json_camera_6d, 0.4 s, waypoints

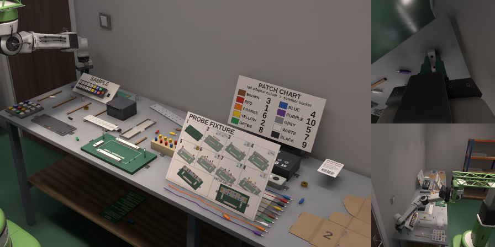R -620 -273 2619, -3 87 49, 83 -26 50, 15. Base. Camera 1079, 3 -87 -49
{"arm": {"position": [-0.620, -0.273, 2.619], "rotation": [-0.561, -0.419, 0.714, 0.828, -0.256, 0.499], "gripper": 0.015}, "base": [0.000, 0.000, 0.000]}

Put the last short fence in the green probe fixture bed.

{"arm": {"position": [-0.612, -0.354, 2.563], "rotation": [-0.553, -0.422, 0.719, 0.833, -0.253, 0.493], "gripper": 0.007}, "base": [0.000, 0.000, 0.001]}
